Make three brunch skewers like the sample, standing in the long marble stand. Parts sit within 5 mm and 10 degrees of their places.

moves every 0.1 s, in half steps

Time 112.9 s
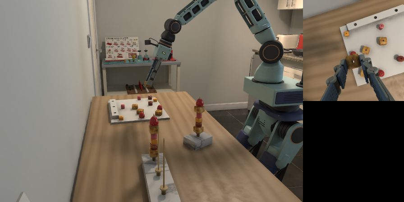C518 R496567564460591494485500599032e598458585

B500509500
B500516500
B500522500
B500527500
B500531500
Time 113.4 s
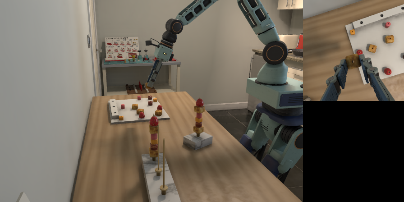C518 R498567555460591494485500599032e600458576

B500533499
B500535499
B500535500
B500532500
B500529500
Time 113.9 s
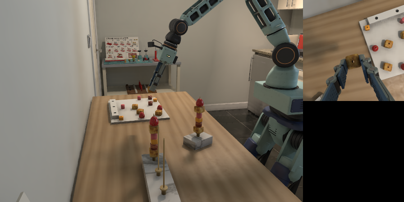C518 R501567537460591495485500599032e603458558

B500526500
B500521500
B500515500
B500509500
hold
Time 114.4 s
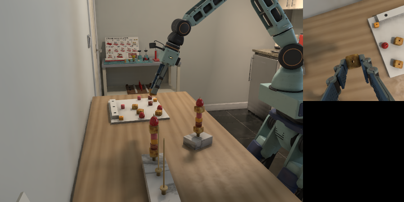C518 R503567527460591495485500599032e605458548

hold
hold
hold
hold
R502498488
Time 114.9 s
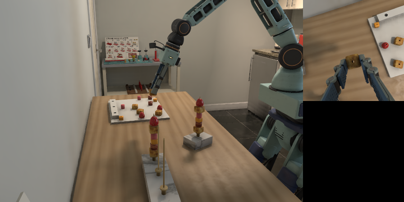C518 R503567527460591494485500599032e605458548

R503494470
R504486442
R506482416
R507478394
R507474382
